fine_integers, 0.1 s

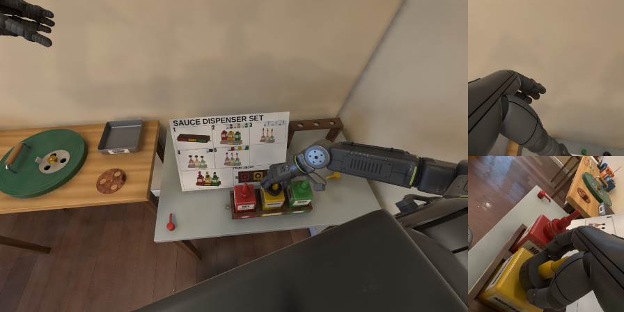R 346 -254 145, -1 -2 -100, 31 95 -2, 40, tips 12 14 104, 21 66 105, 5 66 105, -8 34 54, -18 33 48. L 560 143 611, 7 -81 -58, -99 -11 2, 81, tips 13 10 103, 18 -89 104, 3 -89 105, -11 -90 102, -24 -88 86. Base. Head -20 56. Camera 120 -24 767, 52 -19 -83, -34 -94 0
34596,-25350,14480,-4978,-30949,305,4007,1247,1352,10435,2062,6602,10532,508,6635,10472,-837,3366,5363,-1805,3331,4811,56034,14311,61113,17556,-15598,8790,8060,1264,1030,10332,1774,-8900,10427,332,-8949,10526,-1056,-9013,10209,-2365,-8786,8575,0,0,0,-3486,9764

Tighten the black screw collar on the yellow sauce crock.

34493,-25050,14526,-13711,-28252,27,2507,1551,4573,9349,1862,4702,10132,515,4918,9983,-840,3371,5234,-1718,3333,4656,56073,14285,61098,17570,-15603,8782,8060,1262,1029,10332,1776,-8898,10427,332,-8947,10526,-1057,-9014,10208,-2365,-8785,8576,-1,-5,-3,-3479,9761
